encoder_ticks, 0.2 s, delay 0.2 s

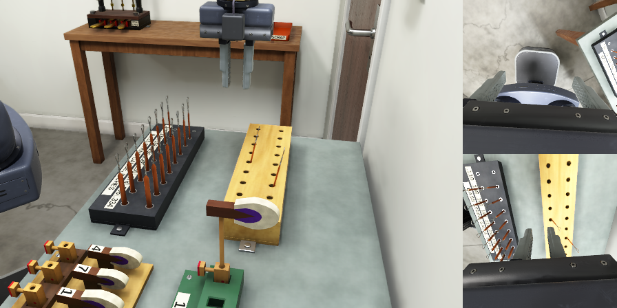R joints 33 18 13 80 -23 77 123, 439 -449 187, 0 1 -100, 65 -76 -1, 24. L joints -42 24 2 83 -15 88 46, 377 -5 286, 0 0 -100, 0 -100 0, 110. Torso joints 469. Camera 23 -953 417, 54 68 -50, 78 -63 0
2424,2248,2201,2957,1786,2922,3445,24,1567,2318,2066,2990,1878,3047,2575,110,469

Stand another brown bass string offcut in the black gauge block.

2474,2328,2164,2939,1784,2834,3384,24,1567,2318,2066,2991,1878,3047,2575,110,469
